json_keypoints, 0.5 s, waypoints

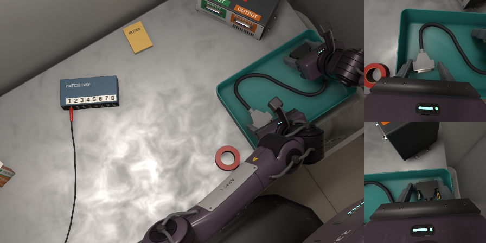R 448 -333 20, 60 -4 -80, -7 -100 0, 66. L 366 -147 22, 53 -6 -85, -12 -99 -1, 66. Base. Camera 254 189 1177, 20 -15 -97, -61 -79 0
{"right": {"points": [376.2, -328.2, 115.8, 450.8, -290.6, 19.6, 444.6, -376.3, 19.6]}, "left": {"points": [302.0, -139.5, 123.7, 360.2, -189.2, 21.8, 370.8, -103.9, 22.5]}, "base": [0.0, 0.0, 0.000]}

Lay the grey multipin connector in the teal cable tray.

{"right": {"points": [367.1, -328.2, 148.9, 441.3, -288.7, 52.4, 434.8, -377.5, 52.1]}, "left": {"points": [293.9, -137.4, 158.2, 351.2, -189.2, 56.2, 362.2, -100.9, 56.3]}, "base": [-0.2, 0.3, 0.000]}
